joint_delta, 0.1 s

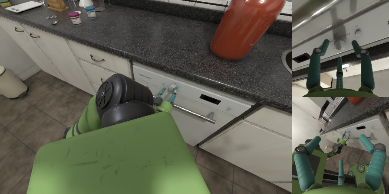R joints 34 23 -7 111 -70 84 -23, 418 -42 992, -10 99 -11, 96 6 -28, 102. L joints -47 9 -2 137 -87 -53 95, 307 383 781, 71 71 0, -70 71 -6, 66. Torso joints 581. Camera 72 70 1240, 17 56 -81, 96 -30 0

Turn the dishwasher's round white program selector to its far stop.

R500500500500500500500501 L522512527487540511487500
